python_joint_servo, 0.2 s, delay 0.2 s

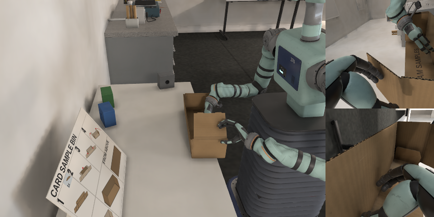R joints 4 14 -17 114 51 -61 -68, 448 -110 746, 71 -3 -70, 6 100 3, 50, tips 13 8 104, 18 71 105, 3 71 105. L joints -7 36 -12 127 106 -30 -102, 399 142 865, 81 -37 -46, 4 82 -57, 50, tips 13 -7 104, 17 -69 106, 3 -71 105. Torso joints 213. Base. Camera 695 954 1511, -6 -84 -53, -100 7 -1
right.servo_j([0.074, 0.252, -0.288, 1.998, 0.897, -1.060, -1.188])
right.gripper.move(0.050)
right.move_thumb(0.013, 0.008, 0.104)
right.move_index(0.018, 0.071, 0.105)
right.move_middle(0.003, 0.071, 0.105)
left.servo_j([-0.119, 0.628, -0.217, 2.211, 1.855, -0.526, -1.772])
left.gripper.move(0.050)
left.move_thumb(0.013, -0.007, 0.104)
left.move_index(0.017, -0.069, 0.106)
left.move_middle(0.003, -0.071, 0.105)
torso.move(0.213)
base.move(0.000, 0.000, 0.000)

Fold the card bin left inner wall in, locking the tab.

right.servo_j([0.079, 0.247, -0.295, 1.978, 0.878, -1.070, -1.188])
right.gripper.move(0.055)
right.move_index(0.026, 0.080, 0.105)
right.move_middle(0.002, 0.071, 0.105)
left.servo_j([-0.105, 0.636, -0.234, 2.198, 1.843, -0.527, -1.751])
left.gripper.move(0.053)
left.move_index(0.019, -0.075, 0.105)
